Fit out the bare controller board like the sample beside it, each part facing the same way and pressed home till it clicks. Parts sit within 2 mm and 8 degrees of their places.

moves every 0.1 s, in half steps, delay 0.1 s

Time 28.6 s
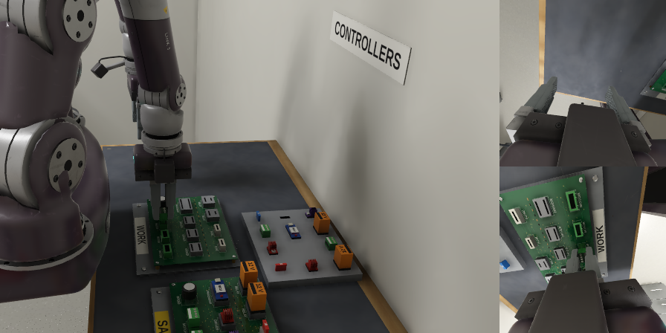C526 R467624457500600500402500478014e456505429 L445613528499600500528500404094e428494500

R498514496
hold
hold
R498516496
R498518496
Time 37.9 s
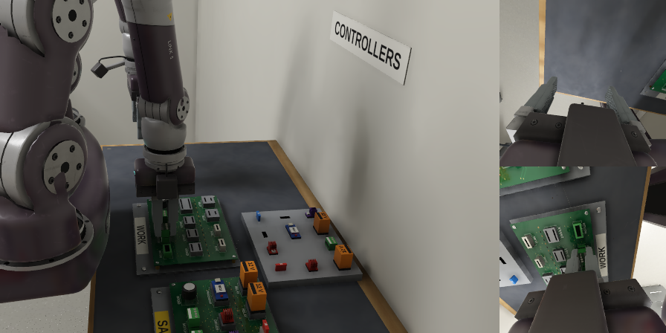C526 R469626447500600500402500478014e458504424 L445613528499600500528500404094e428494500

hold
R499498497
R499500497
R499498497
R500486500
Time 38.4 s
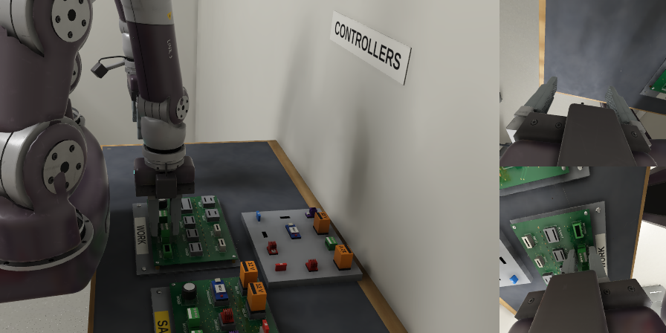C526 R469626447500600500402500478025e458503424 L444613528499600500528500404094e428494500

R503474499
R516468498
R534468496
R563476499
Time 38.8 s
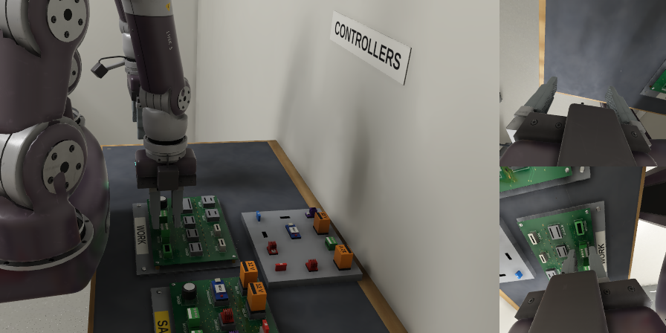C526 R471621447500600500402501478025e458501421 L444613528499600500528500404094e428494500

R588486499499502502500
R604490500
R609494499
R611498500
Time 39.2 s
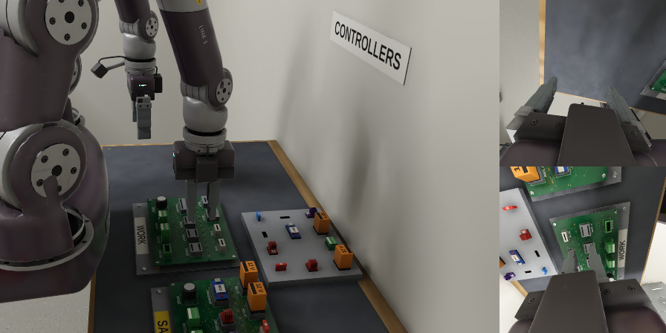C526 R488617447499600500402499479025e466501418 L445613528499600500528500404094e428494500

R609500499
R609500499
R611502500
R611504500
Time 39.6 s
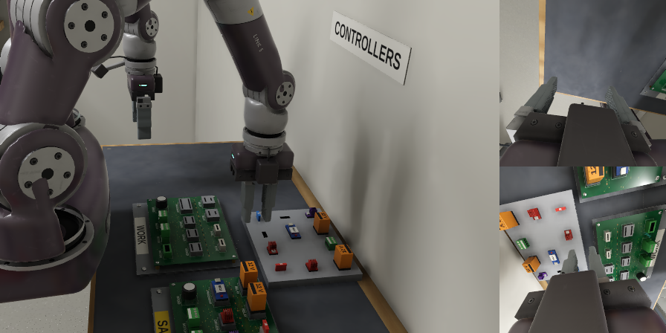C526 R512617447499600500402499479025e478506418 L445613528499600500528500404094e428494500

R608506498
R595508499
R580510499501502498500
R553512500
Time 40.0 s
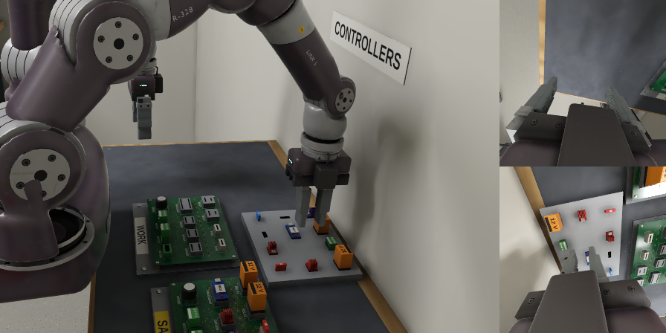C526 R535618447499600500402499479025e491516418 L445613528499600500528500404094e428494500

R530512498
R513508499
hold
hold
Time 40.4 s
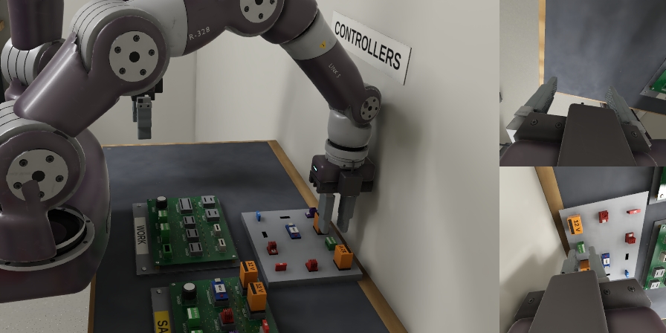C526 R543620447499600500402499480025e496521418 L445613528499600500528500404094e427494500

hold
hold
R500510500
R502522501
R502530501
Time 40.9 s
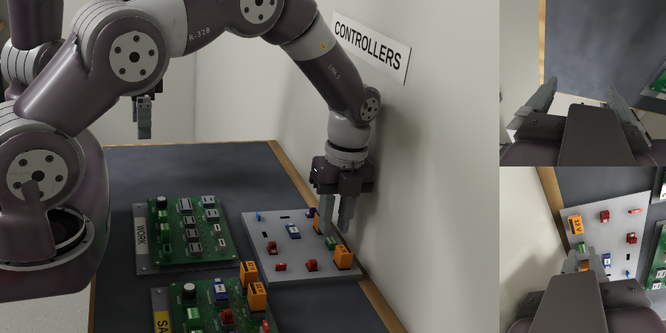C526 R543621447499600500402499480025e496522419 L445613528499600500528500404094e428494500

R501532498501500498500
R499526497
R498516499
R498506499
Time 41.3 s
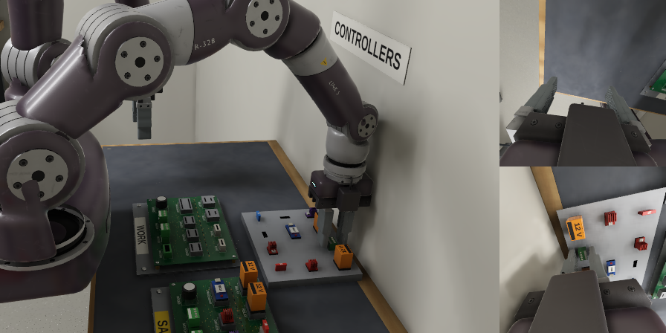C526 R543628447500600500402500480025e498526420 L445613528499600500528500404094e428494500

hold
hold
R498498499500500500475
hold
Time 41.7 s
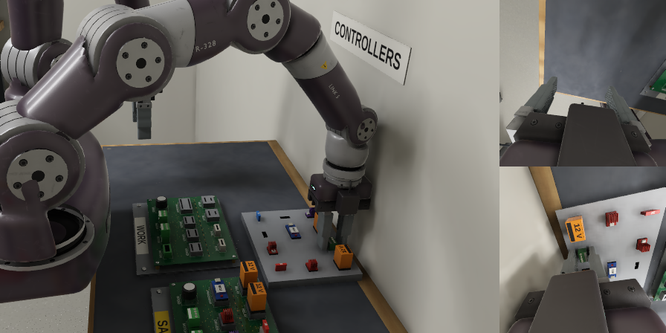C526 R543629448500600500402500480014e498526420 L445613528499600500528500404094e428494500

hold
hold
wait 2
R499488497
R497476498
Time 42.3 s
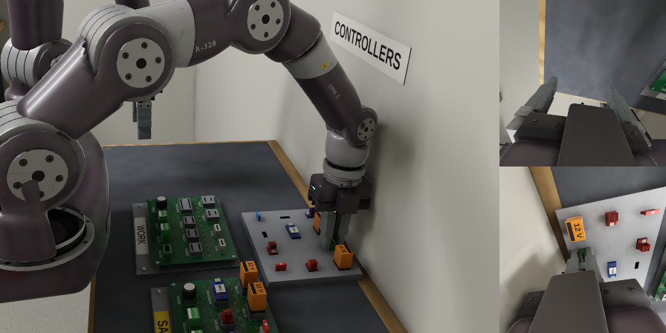C526 R543629448500600500402500480014e498526420 L445613528499600500528500404094e428494500

R483468496
R466466494
R438468487
R415476483
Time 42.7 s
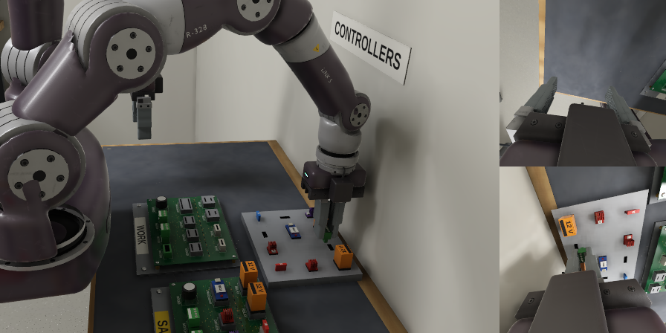C526 R538622447500600500402501480014e495521419 L445613528499600500528500404094e428494500

R397484481
R391490482
R391494482499498502500
R390496481
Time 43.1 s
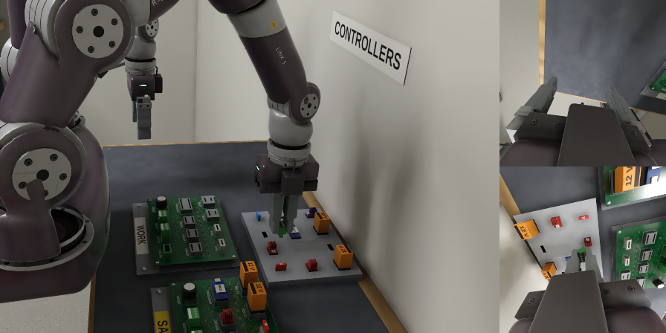C526 R517619443501600500402501479014e483509417 L445613528499600500528500404094e428494500

R391498479
R389500478
R391502479
R394504482
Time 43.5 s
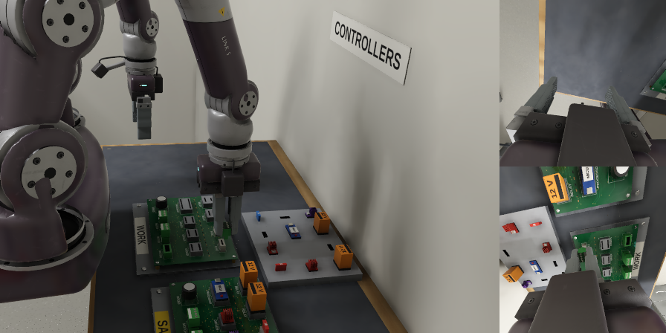C526 R490619439501600500402501479014e467501415 L445613528499600500528500404094e428494500

R404508481
R421510485
R446512490
R468512493
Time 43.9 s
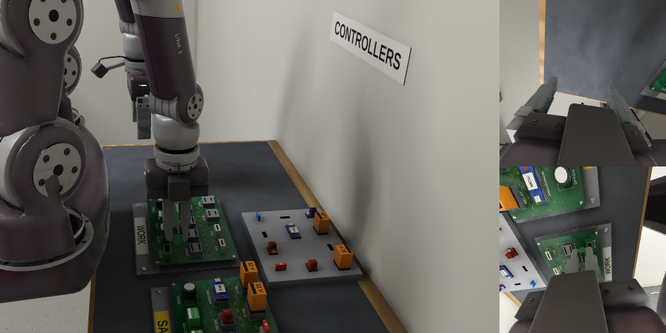C526 R474621436501600500402501479014e460499415 L444613528499600500528500404094e428494500

hold
hold
hold
R499500497
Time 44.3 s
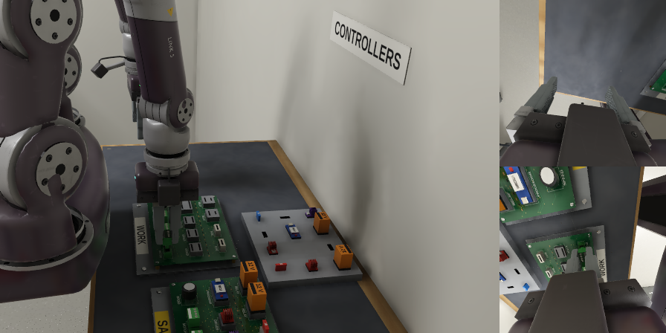C526 R472623436500600500402500479014e459500416 L445613528499600500528500404094e428494500

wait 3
R498500499
R498504499500498500500
R499508497
R499512497
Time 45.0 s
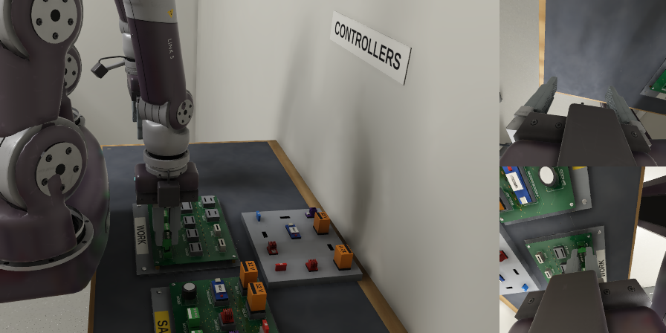C526 R472623436500600500402500478014e459500416 L445613528499600500528500404094e428494500

R499514497
R497514498
R498512496
hold
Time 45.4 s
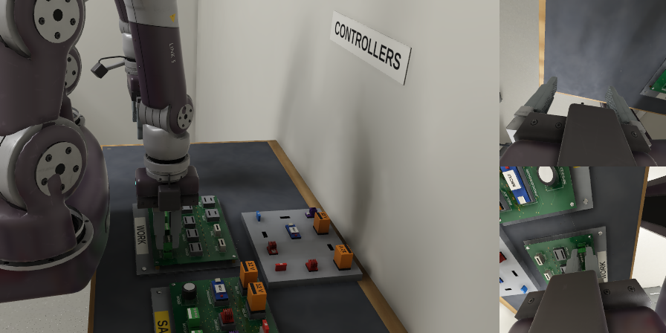C526 R472625436500600500402501478014e460502418 L444613528499600500528500404094e428494500

hold
hold
R498510496
R497514498
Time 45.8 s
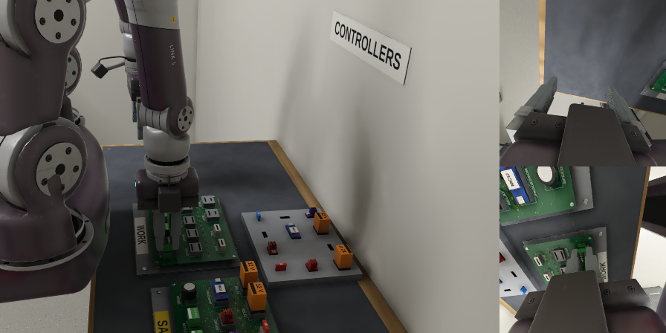C526 R472626436500600500402500478014e461502418 L444613528499600500528500404094e428494500

R497516498
R497520498
hold
R497518498
R498510499
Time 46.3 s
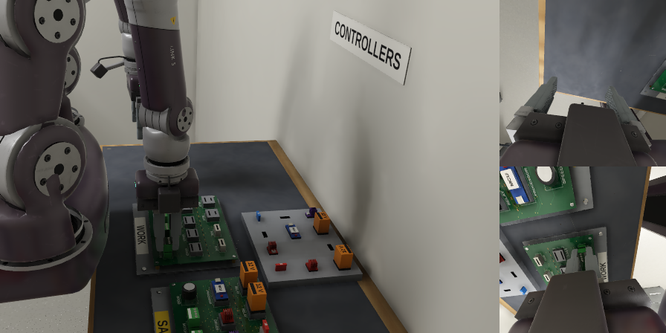C526 R472626436501600500402501478014e461502418 L444613528499600500528500404094e428494500

R498500499
R498498499
hold
hold
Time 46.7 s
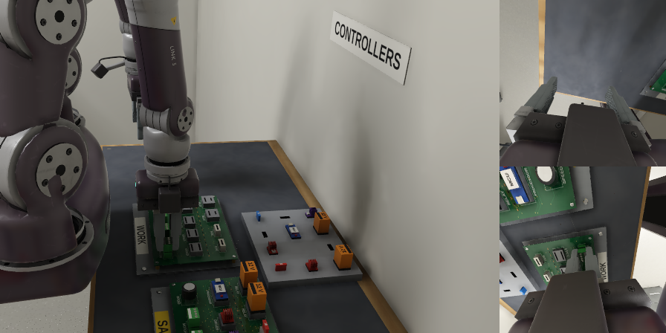C526 R472626436500600500402500478014e461502418 L445613528499600500528500404094e428494500

R498498499500500500511
hold
hold
hold
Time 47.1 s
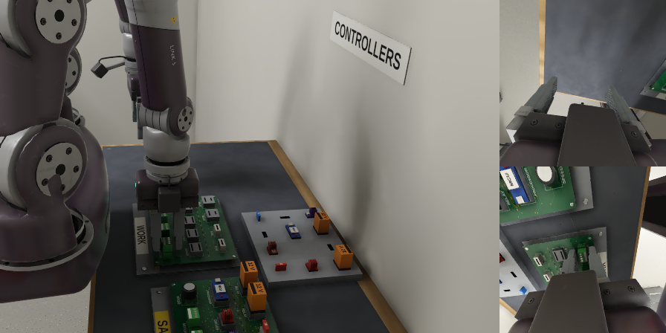C526 R472626436500600500402500478025e461502418 L445613528499600500528500404094e428494500

R499496497
R501486498
R503474499
R514468505
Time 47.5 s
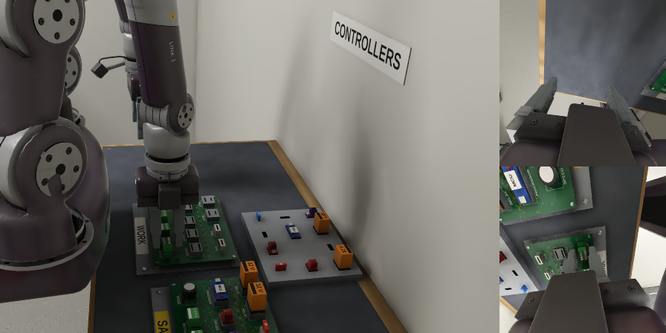C526 R472624436500600500402500478025e460501417 L445613528499600500528500404094e428494500

R529468510
R555474522
R578484531500502500504
R592490535
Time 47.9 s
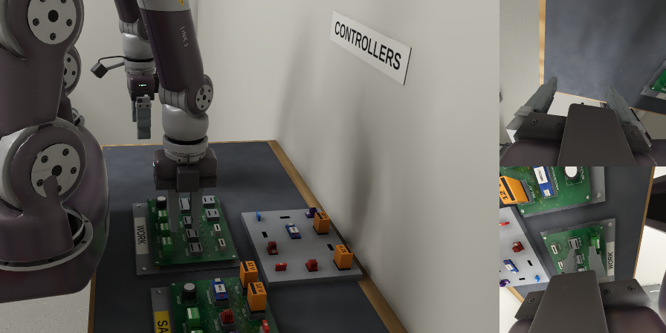C526 R481617440500600500402500478025e461498414 L444613528499600500528500404094e428494500

R598494537
R601498537
R601502537
R600504538
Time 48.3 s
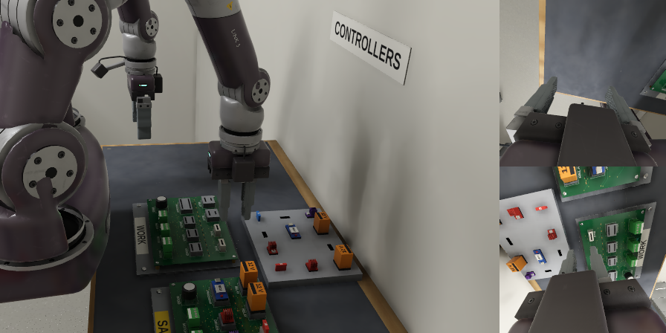C526 R502616448499600500402499479029e471503417 L445613528499600500528500404094e428494500

R598504537
R589508533
R571512526
R548514518
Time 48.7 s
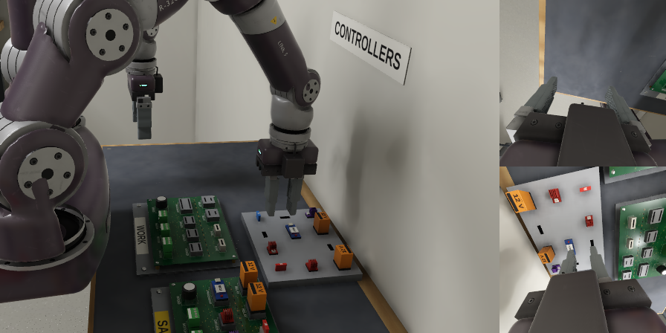C526 R522618456499600500402499479029e483512422 L445613528499600500528500404094e428494500

R523512508
R509506504
hold
hold
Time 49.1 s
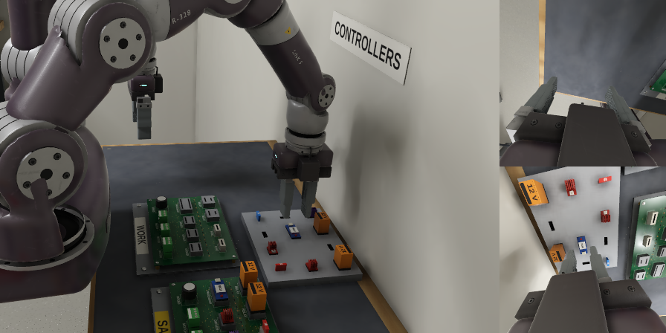C526 R527620458500600500402500479029e487517424 L445613528499600500528500404094e428494500

hold
hold
R499512497500502500500
R499526497
R498534499
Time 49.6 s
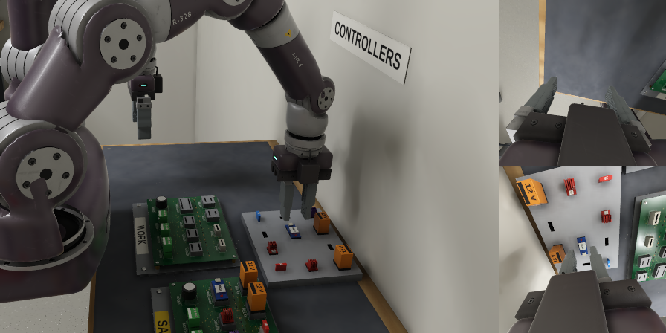C526 R527623458500600500402500479029e488519425 L445613528499600500528500404094e428494500

R498536499
R498528499
R498518496
hold
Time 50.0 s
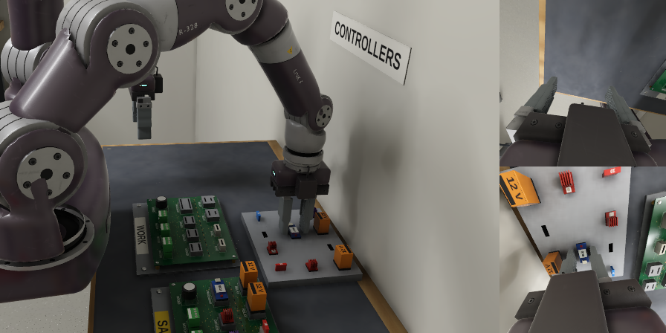C526 R527629458500600500402500480029e490522426 L445613528499600500528500404094e428494500

R499500497
hold
R498498499500500500471
R498498499
hold
